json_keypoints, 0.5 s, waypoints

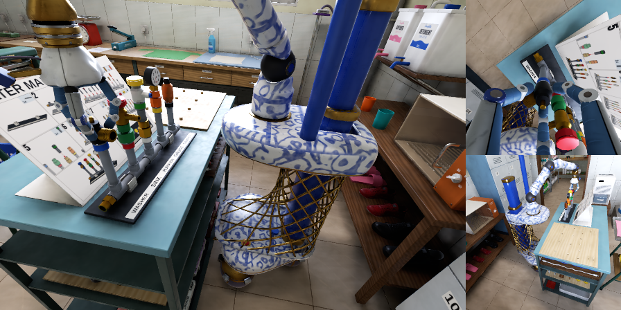R 421 419 1017, -1 -1 -100, 46 -89 0, 36, tips 0 -26 146, 22 13 147, -23 13 147. Base. Camera 99 754 1235, 9 -81 -58, -99 -16 6
{"arm": {"points": [421.8, 420.2, 1136.8, 408.0, 444.1, 1016.7, 433.7, 394.3, 1016.9], "thumb": [0.0, -26.1, 146.2], "index": [22.5, 13.1, 146.7], "middle": [-22.6, 12.9, 146.7]}, "base": [0.0, 0.0, 0.000]}

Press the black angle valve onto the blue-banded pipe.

{"arm": {"points": [420.9, 420.1, 1136.1, 412.4, 433.7, 1016.0, 427.6, 404.2, 1016.2], "thumb": [0.0, -20.9, 146.8], "index": [15.2, 8.6, 146.8], "middle": [-15.3, 8.8, 146.8]}}
